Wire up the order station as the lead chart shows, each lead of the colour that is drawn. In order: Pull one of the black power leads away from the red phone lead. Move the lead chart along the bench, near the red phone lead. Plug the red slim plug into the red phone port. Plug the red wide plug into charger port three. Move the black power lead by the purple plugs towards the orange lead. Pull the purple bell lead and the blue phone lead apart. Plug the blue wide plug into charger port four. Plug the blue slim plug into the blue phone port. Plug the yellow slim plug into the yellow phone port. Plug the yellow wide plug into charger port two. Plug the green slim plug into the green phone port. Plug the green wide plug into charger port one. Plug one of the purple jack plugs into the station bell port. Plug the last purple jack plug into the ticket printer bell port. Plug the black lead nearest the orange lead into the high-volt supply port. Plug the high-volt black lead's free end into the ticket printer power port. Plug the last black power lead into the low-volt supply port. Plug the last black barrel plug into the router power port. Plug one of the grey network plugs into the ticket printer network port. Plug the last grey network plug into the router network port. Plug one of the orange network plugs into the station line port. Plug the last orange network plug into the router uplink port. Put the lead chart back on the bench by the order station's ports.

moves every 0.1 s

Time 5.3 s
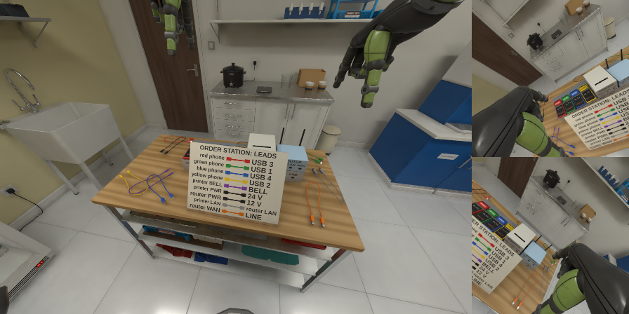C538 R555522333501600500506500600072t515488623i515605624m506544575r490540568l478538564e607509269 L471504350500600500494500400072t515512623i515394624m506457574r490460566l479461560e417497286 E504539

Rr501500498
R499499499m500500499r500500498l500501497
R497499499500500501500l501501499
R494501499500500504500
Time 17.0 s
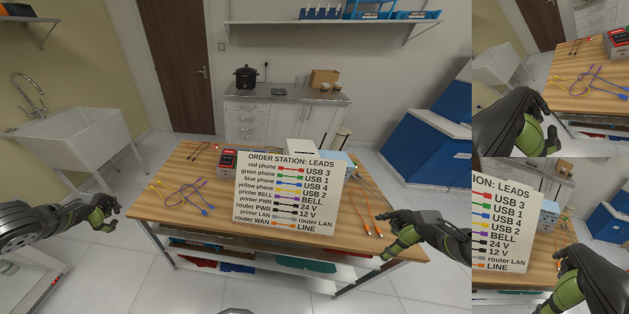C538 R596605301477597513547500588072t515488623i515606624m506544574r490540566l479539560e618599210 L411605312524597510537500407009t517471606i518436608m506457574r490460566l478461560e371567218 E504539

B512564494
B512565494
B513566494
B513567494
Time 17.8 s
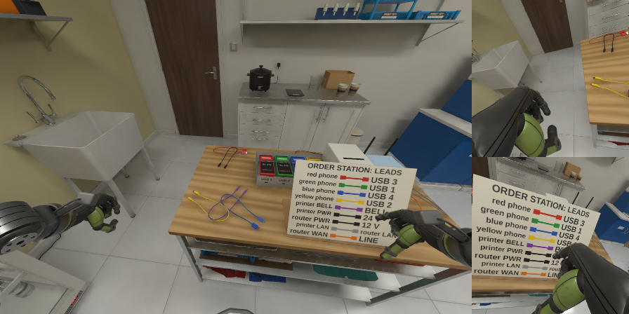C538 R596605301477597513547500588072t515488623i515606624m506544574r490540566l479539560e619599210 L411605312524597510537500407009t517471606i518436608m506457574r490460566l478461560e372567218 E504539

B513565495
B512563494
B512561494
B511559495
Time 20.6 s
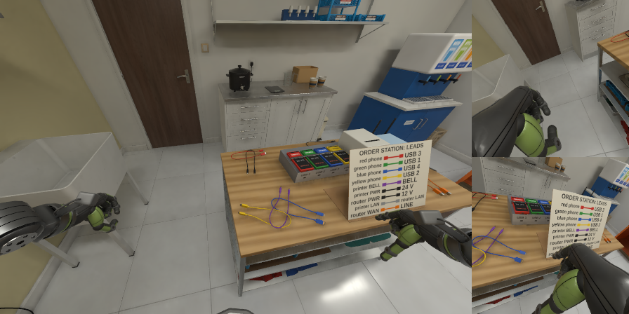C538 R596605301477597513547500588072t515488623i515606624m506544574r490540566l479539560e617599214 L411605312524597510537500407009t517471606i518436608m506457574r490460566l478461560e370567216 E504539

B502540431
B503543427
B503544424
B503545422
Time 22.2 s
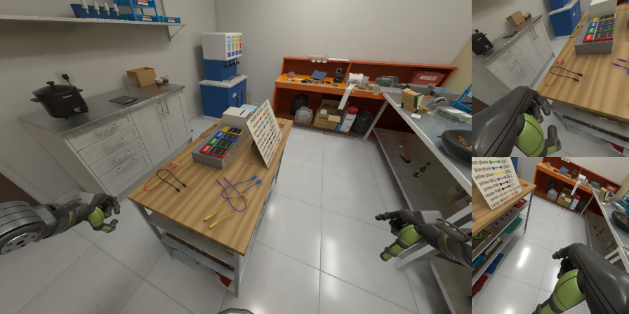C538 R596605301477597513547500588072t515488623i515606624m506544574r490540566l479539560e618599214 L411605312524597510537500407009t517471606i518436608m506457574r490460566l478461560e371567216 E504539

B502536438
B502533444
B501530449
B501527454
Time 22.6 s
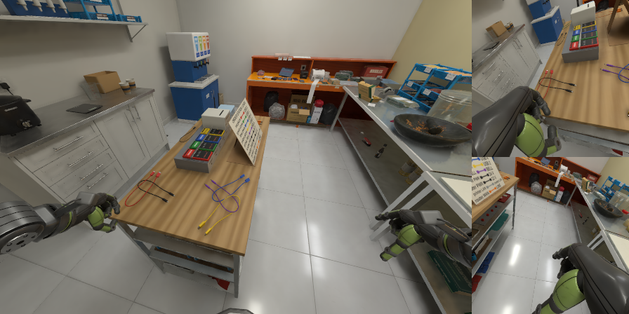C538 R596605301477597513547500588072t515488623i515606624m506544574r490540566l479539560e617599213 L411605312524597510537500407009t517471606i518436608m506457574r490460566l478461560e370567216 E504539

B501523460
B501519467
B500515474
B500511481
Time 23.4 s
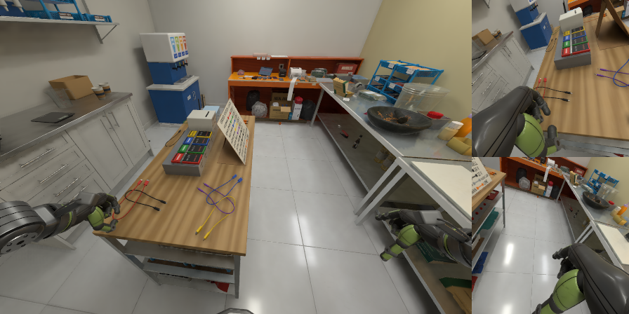C538 R596606301477596513547500588072t515488623i515606624m506544574r490540566l479539560e615599210 L411605312524597510537501407009t517471606i518436608m506457574r490460566l478461560e368567220 E504539

B507525538
B509535551
B510541561
B510545566
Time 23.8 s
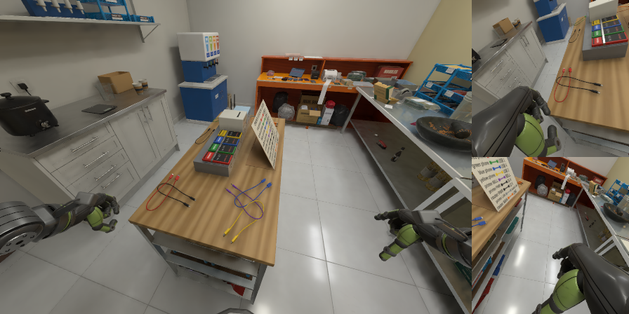C538 R595605301477597512547500588072t515488623i515606624m506544574r490540566l479539560e617599207 L410605312524597510537500407009t517471606i518436608m506457574r490460566l478461560e370567220 E504539

B510543564
B509539559
B507532548
B505522532
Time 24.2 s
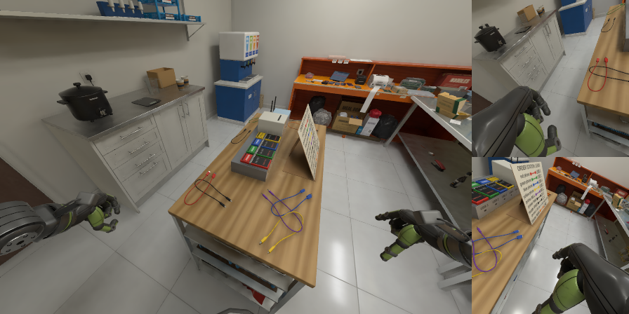C538 R597605301478597512547500588072t515488623i515606624m506544574r490540566l479539560e618599208 L412606312524596510537500407009t517471606i518436608m506457574r490460566l478461560e371567219 E504539

B503510515
B503506510
R504501499 B508511521
B514521538
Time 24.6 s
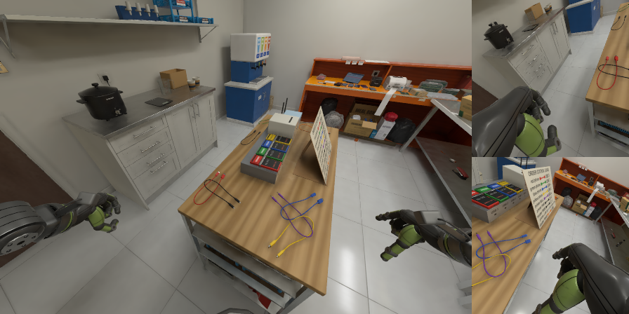C538 R595606302476596513547500588072t515488623i515606624m506544574r490540566l479539560e613599210 L411604312523597510537501407009t517471606i518436608m506457574r490460566l478461560e367567222 E504539

B520531552
B523538562
B524540566
B524538565
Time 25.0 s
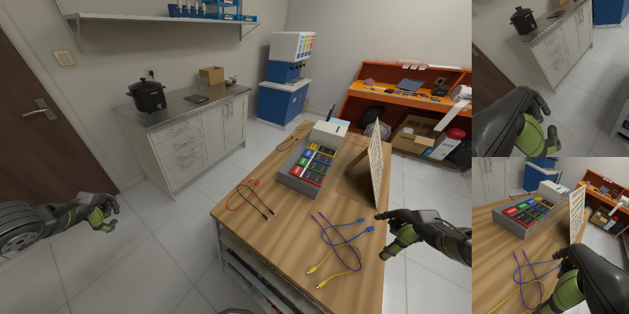C538 R596605301478597512547500588072t515488623i515606624m506544574r490540566l479539560e618599205 L411606311524597510537500407009t517471606i518436608m506457574r490460566l478461560e371567219 E504539

B521534558
B516527546
B511518531
B505508514
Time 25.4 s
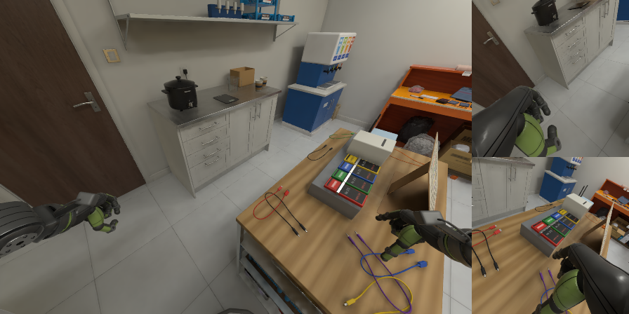C538 R597605301478597512547500588072t515488623i515606624m506544574r490540566l479539560e617599209 L412606311524596510537500407009t517471606i518436608m506457574r490460566l478461560e370567218 E504539

hold
hold
hold
hold
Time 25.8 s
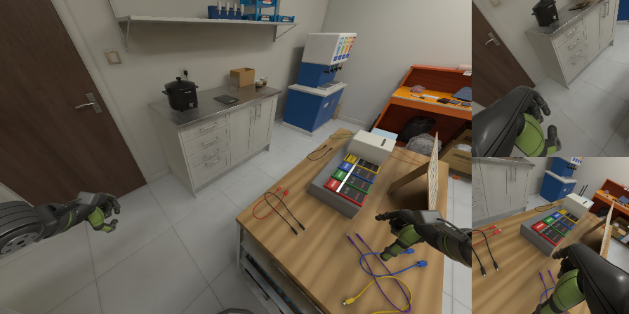C538 R596606301477596513547500588072t515488623i515606624m506544574r490540566l479539560e614599211 L411605312524597510537501407009t517471606i518436608m506457574r490460566l478461560e367567219 E504539

hold
hold
hold
hold
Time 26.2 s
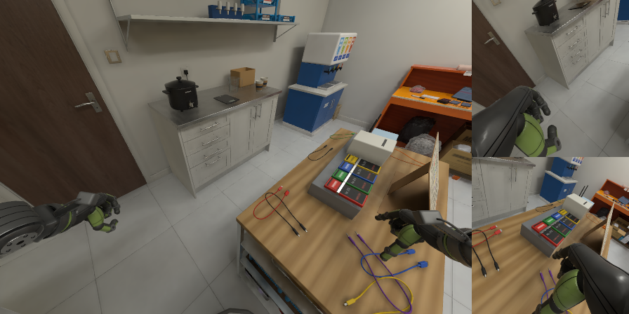C538 R596605301477597512547500588072t515488623i515606624m506544574r490540566l479539560e615599211 L411605312524597510537500407009t517471606i518436608m506457574r490460566l478461560e368567219 E504539

R499502503499496501500t500504501i500496501 L499500510499499503500
R496504508498492502500t500512501i500489501 L496502523497498506500
R493507512496489503500t500512501i500487501 L494504536496496509500
R491508515495487503500t500511499i500487495 L494505545495495512500
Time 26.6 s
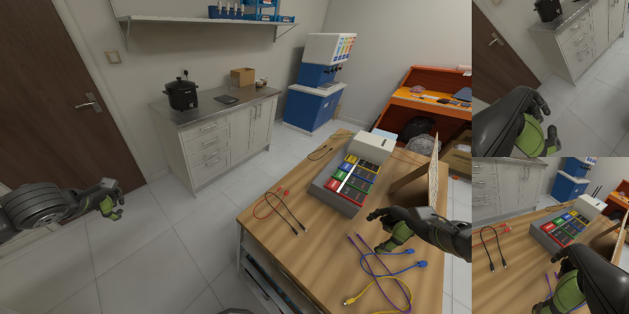C538 R594608304473596505535505593054t515500624i515593625m506544574r490540566l479539560e618597214 L409607323514599506541500409009t517471606i518436608m506457574r490460566l478461560e365560232 E504539

R491509516495485504500t500510493i500487487 L501506550496496512500
R490510516496483504500t500512486i500487483 L510507550498496511500
R489510516496481504500t501511484i501490488 L519507547499496510500e521470573
R488510516497480505500t501512489i501490495 L527507544501497508500
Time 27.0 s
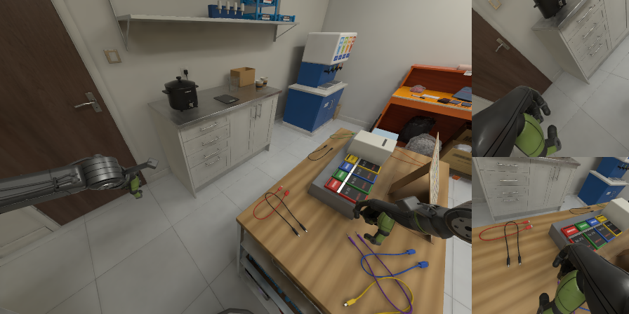C538 R589612310469594489509514599030t516514610i516576608m506544574r490540566l479539560e623590221 L413610344498600503546503411009t517471606i518436608m506457574r490460566l478461560e370547264 E504539

R488510516498481505500t501512494i501490499 L533508539502498506500
R488510516499481504500t501510498 L538511533502498505500
R488509515500480504500t501509499i501495500 L541512528502498503500
R487509515500479504500t499500500i501498499l500500499 L544513524503499502500
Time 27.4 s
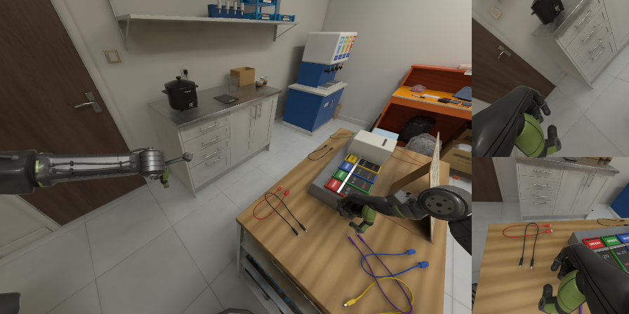C538 R584617317468592477479517596013t517527606i517567608m506544574r490540566l479539560e625587232 L430615358492600505548508413009t517471606i518436608m506457574r490460566l478461560e385543289 E504539

R486510515501480503500t500504498i502491496m500500498r500500498l500500498 L546513520503499501500e541504539
R486510514502480503500t500499500i500498500m500500501r501500500l500500499 L547513516503499500500e541506534
R487509513502480503500t501502500m500500501r500500501 L548513512503499499500e541507529
R487509514502480503500t501504499i500497500m499500500r500500501 L549514508502499498500
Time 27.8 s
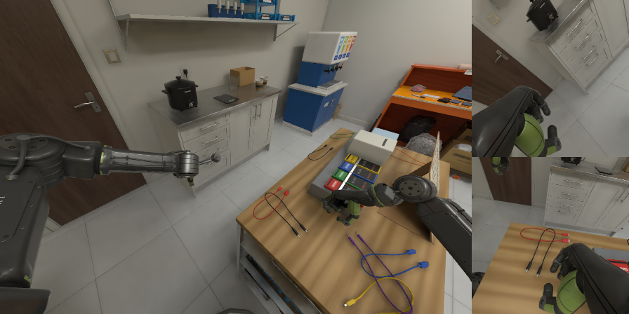C538 R578622323472591469450514586011t517528606i518564607m506544574r490540566l479539559e621592245 L451622365492599508550511414009t517471606i518436608m506457574r490460566l478461560e402545304 E504539

R487509514503480503500t501512496i502489495m500500497r500500497l500500498 L549514504502499498500
R486509514504480502500t500500501i500502501m500500501r500501500l500500501 L549513501502499497500
R486510513504480502500m500500501r500500501 L549513498502499497500e540513515
R486509513505480502500 L549513495502499497500e542512513
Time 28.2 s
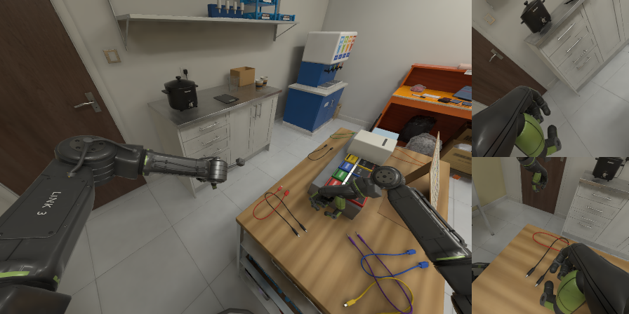C538 R573627329478591465426508567008t518530606i518564608m506543574r490540566l479539560e613597257 L473628366496599510552511415009t517471606i518436608m506457574r490460566l478461560e420552312 E504539

R486509514505480501500 L549513492501499497500
R485510514505481501500 L549512490501498496500
R485510514506481501500 L548510488501498495500e540514504
R485511514507481500500 L547510484501498496500e539512501
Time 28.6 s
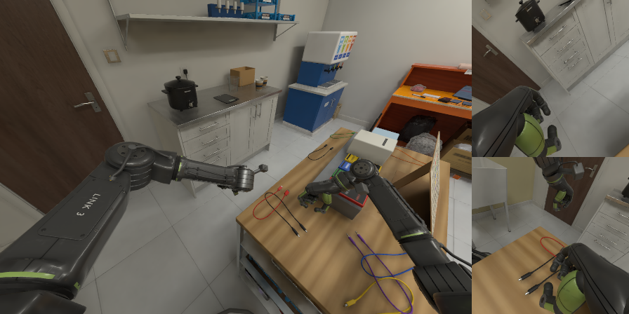C538 R567632336487594467409502542010t517529607i518565608m506543574r490540566l479539560e605598269 L495634362501599511555509417009t517471606i518436608m506457574r490460566l478461560e437558315 E504539

R485510515507481500500 L546509480500498496500e539512499
R484510515507481500500 L546507478500498495500
R484512514508482499500 L545507477500498495500e533521494
R485512514508483498500 L544507476500498495500e530532490
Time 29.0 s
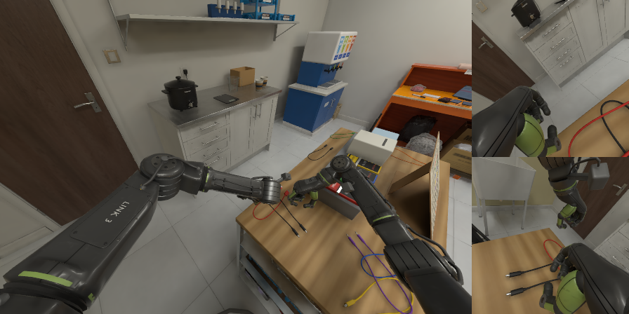C538 R562638343495597475401499515010t517529607i518565608m506543574r490540566l479539560e596597280 L516638352507599511558505419009t517471606i518436608m506457574r490460566l478461560e453565314 E504539

R487514512507485498500 L544507475500498495500e530538486
R489515509506488499500 L541508477499498495500e530537483
R492517506504492499500 L531514482e525534482
R494516504503495499500 L521519487500499498500e519533481
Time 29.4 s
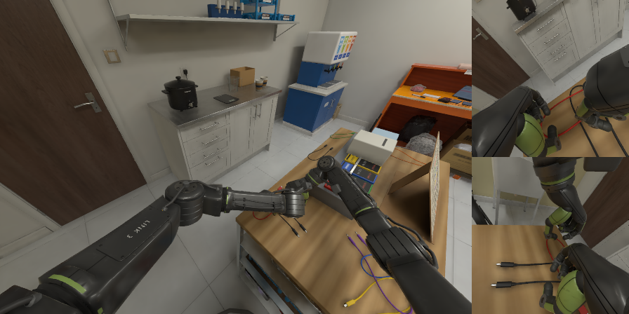C538 R558645347500598481400500499010t517529607i518565608m506543574r490540566l479539560e589596286 L532643344512599510560500420009t517471606i518436608m506457574r490460566l478461560e466580308 E504539

R496515502502497500500 L510520493e510527484
R498512500 L502517497e504519489
R498506499 L498510499501500499500e501511494
R499502498 L499503499
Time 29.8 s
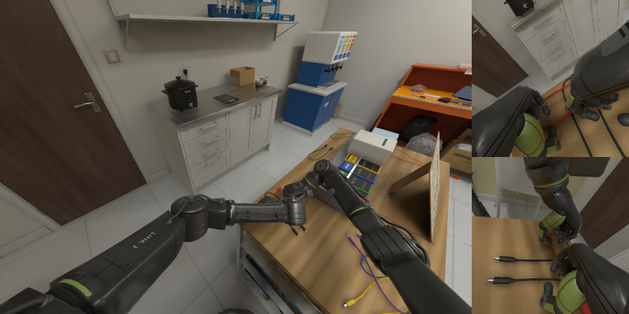C538 R557650348500598482400500497010t517529607i518565608m506543574r490540566l479539560e586597287 L534650343513599510561500420009t517471606i518436608m506457574r490460566l478461560e468589302 E504539

hold
hold
hold
hold
L498498499
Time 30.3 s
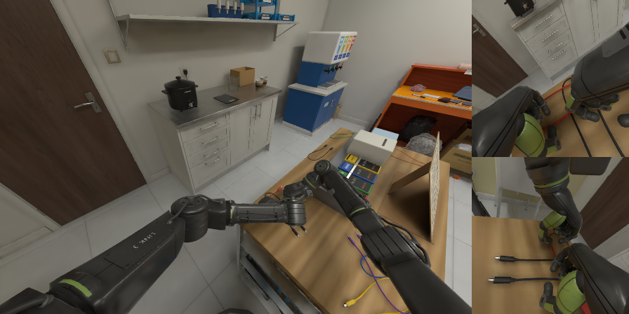C538 R558650348500598483400500497010t517529607i518565608m506543574r490540566l479539560e586597287 L534650343514599510560500420009t517471606i518436608m506457574r490460566l478461560e468589302 E504539

L497498498
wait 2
R499498499
hold
L499501499500499500500
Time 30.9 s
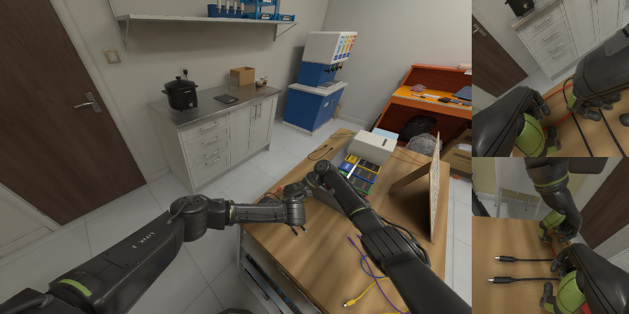C538 R558650348500598483400500497010t517529607i518565608m506543574r490540566l479539560e587597287 L534650343513599510561500421009t517471606i518436608m506457574r490460566l478461560e468589303 E504539

L498505500500496500500
L498509500500495500500
L498510500500495500500
L498509500500496500500
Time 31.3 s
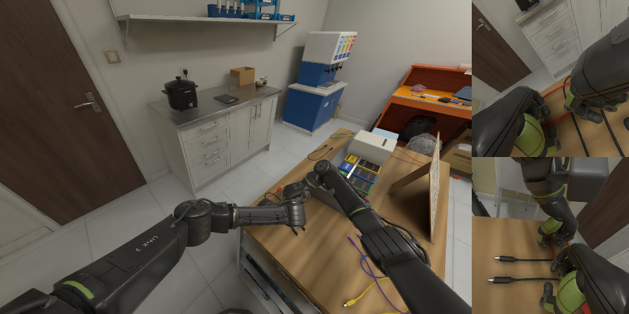C538 R558650348500598483400500497010t517529607i518565608m506543574r490540566l479539560e587597287 L533654343513599511566500425009t517471606i518436608m506457574r490460566l478461560e470591301 E504539

L498509499
L499509499
L499508499
L499507499
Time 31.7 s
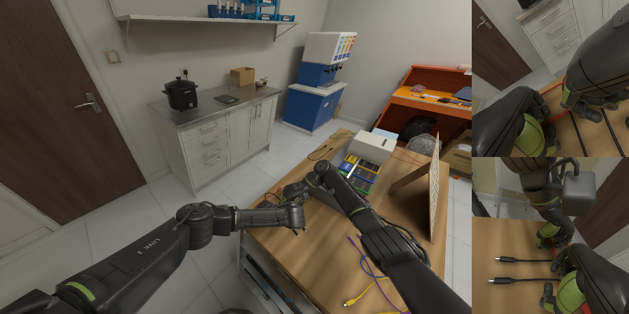C538 R558650348500598483400500497010t517529607i518565608m506543574r490540566l479539560e587597288 L534656344513598512567500426009t517470605i518435607m506457574r490460566l478461560e472593300 E504539

L498507499500499500500
Lt501501502i500500501
hold
Lt501501503
L498506500t501497502i500504501
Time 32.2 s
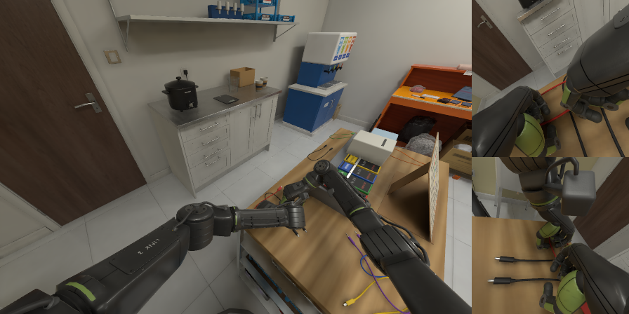C538 R558650348500598483400500497010t517529607i518565608m506543574r490540566l479539560e586597288 L534656344513598512567500426009t517470605i518435607m506457574r490460566l478461560e472593300 E504539

L498504500
Lt500496501i500504501
Li500504501
L498504499t500497501i500504501
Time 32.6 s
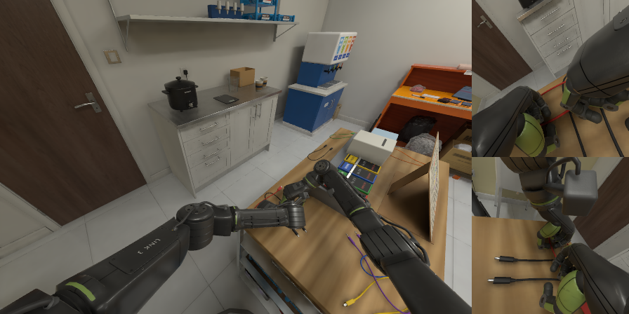C538 R558650348500598483400500497010t517529607i518565608m506543574r490540566l479539560e586597288 L534656344513598512567500426003t517467605i518440607m506457574r490460566l478461560e472593300 E504539

Lt500502501i500504501
Li500505501
hold
L499503498i500504500
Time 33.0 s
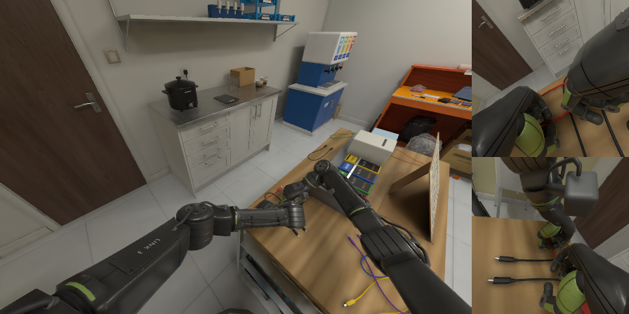C538 R558650348500598483400500497010t517529607i518565608m506543574r490540566l479539560e587597287 L533656344512598512568500426002t517468605i519445607m506457574r490460566l478461560e472593299 E504539

L499502497i500504500
Lt500500501i500501500
Lt501496499i501503498m500500498r500500498l501500498
L499502498t501492498i501506497m500500497r500500497l501500497
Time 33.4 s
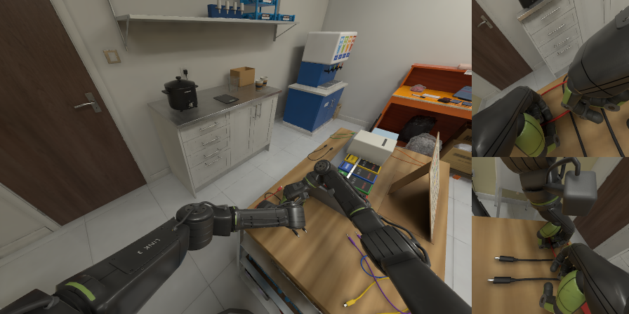C538 R558650348500598483400500497010t517529607i518565608m506543574r490540566l479539560e586597287 L533656343513599512567500426000t518466605i519448606m506457573r490460565l479461559e471593299 E504539

Lt501492497i502507496m500500497r500500497
Lt500493498i501507497m500500497r500500497l501500497
Lt500493498m500500497r500500497
Lm500500497r500500497l500500498
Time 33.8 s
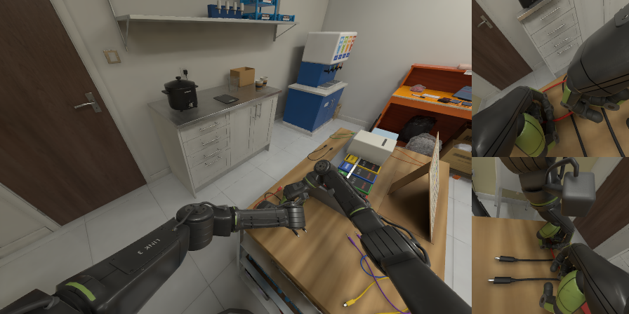C538 R558650348500598483400500497010t517529607i518565608m506543574r490540566l479539560e587597287 L533656343513599512567500426000t519463604i522450606m506457569r490460561l479461556e472593299 E504539

Lt500492497i499506497m500500497r500500497l500500498
Lm500500497l500500498
L499499499i500507497m500500497r500499497l500499498
L498496499i501507496m500500497l500499498
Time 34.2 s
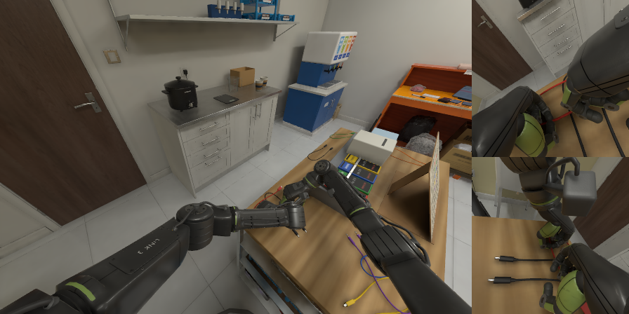C538 R558650348500598483400500497010t517529607i518565608m506543574r490540566l479539560e586597287 L533656343512599512568500426000t518463605i519450607m506457565r490459558l479460553e471593299 E504539

L498493499t501492497i502508496m500499498
L499491499r500499498l500499499
L499491499t500494498i501505497m500499499l500499499
L499491499t500496499i501504498m500499499r499499499
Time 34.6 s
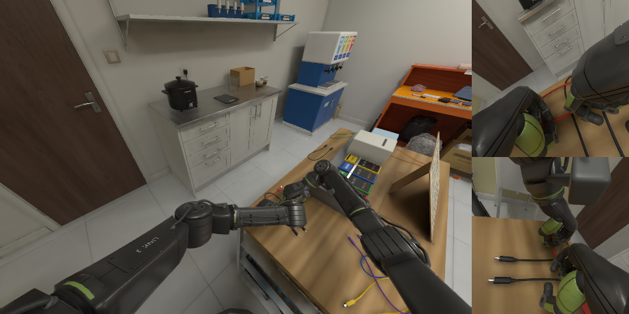C538 R558650348500598483400500497010t517529607i518565608m506543574r490540566l479539560e587597287 L533653343512599512567500426000t518463606i520450608m506456563r490458556l478459551e471592300 E504539

L499490499m500499500r499498500
L499489499
L499492500t500495498r500499500e501493504
Le502494503
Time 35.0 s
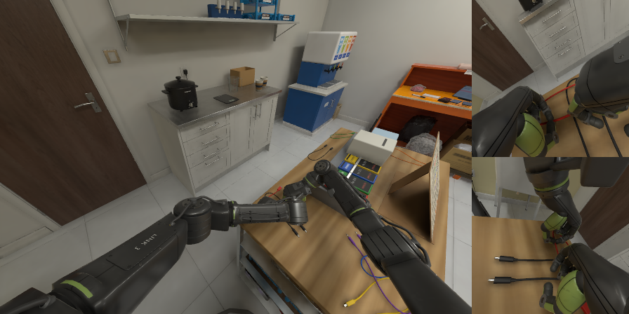C538 R558650348500598483400500497010t517529607i518565608m506543574r490540566l479539560e587597287 L533650343512599512567500426000t518463606i520450608m506455563r490457556l478459551e470590301 E504539

L499498499
hold
hold
R496505498
